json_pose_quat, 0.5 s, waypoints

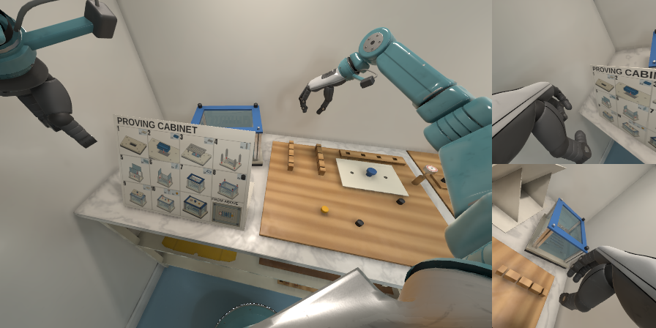R 585 -458 220, 9 -6 -99, 71 70 2, 32, tips 15 23 124, 24 70 126, 6 70 125. L 459 140 344, 0 0 -100, -82 -58 1, 30, tips 16 -16 107, 16 -78 107, 6 -44 74. Base. Head -22 46. Camera 159 -30 506, 65 -26 -72, -37 -93 0
{"right": {"position": [0.585, -0.458, 0.220], "rotation": [0.051, 0.385, 0.921, -0.009], "gripper": 0.032, "thumb": [0.015, 0.023, 0.124], "index": [0.024, 0.070, 0.126], "middle": [0.006, 0.070, 0.125]}, "left": {"position": [0.459, 0.140, 0.344], "rotation": [0.003, 0.888, -0.460, -0.001], "gripper": 0.030, "thumb": [0.016, -0.016, 0.107], "index": [0.016, -0.078, 0.107], "middle": [0.006, -0.044, 0.074]}, "base": [0.000, 0.000, 0.000], "head": [-0.381, 0.798]}

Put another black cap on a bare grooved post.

{"right": {"position": [0.584, -0.458, 0.221], "rotation": [0.051, 0.381, 0.923, -0.008], "thumb": [0.016, 0.023, 0.125]}, "left": {"position": [0.458, 0.140, 0.344], "rotation": [0.002, 0.888, -0.460, 0.001], "middle": [0.006, -0.044, 0.073]}, "base": [-0.114, -0.044, -0.258]}
